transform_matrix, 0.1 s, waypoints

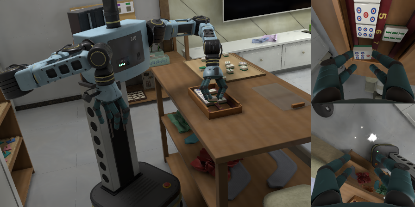R 373 -329 188, 0 0 -100, -100 -1 0, 56, tips 19 -36 131, 19 36 131, -19 36 131, -19 -36 131. L 421 196 73, 25 -37 -89, 57 80 -17, 37, tips 19 25 132, 19 -28 131, -19 -23 131, -19 24 131. Base. Camera 1112 -862 648, -64 64 -42, 74 67 -11
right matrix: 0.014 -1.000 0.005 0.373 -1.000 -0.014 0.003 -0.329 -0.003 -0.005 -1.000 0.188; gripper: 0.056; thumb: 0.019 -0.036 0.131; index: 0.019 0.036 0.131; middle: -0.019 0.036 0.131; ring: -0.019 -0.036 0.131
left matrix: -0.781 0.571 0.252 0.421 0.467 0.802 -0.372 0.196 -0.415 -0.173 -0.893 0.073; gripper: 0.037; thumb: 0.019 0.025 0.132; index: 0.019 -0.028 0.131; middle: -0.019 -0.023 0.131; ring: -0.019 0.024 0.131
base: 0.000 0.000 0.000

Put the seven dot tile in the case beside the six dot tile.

right matrix: 0.014 -1.000 0.005 0.373 -1.000 -0.014 0.003 -0.328 -0.003 -0.005 -1.000 0.189; index: 0.019 0.035 0.131; middle: -0.019 0.035 0.131; ring: -0.019 -0.035 0.131
left matrix: -0.783 0.567 0.255 0.418 0.463 0.806 -0.368 0.198 -0.415 -0.170 -0.894 0.051; gripper: 0.022; thumb: 0.019 0.023 0.131; index: 0.019 -0.024 0.130; middle: -0.019 -0.024 0.131; ring: -0.019 0.023 0.131
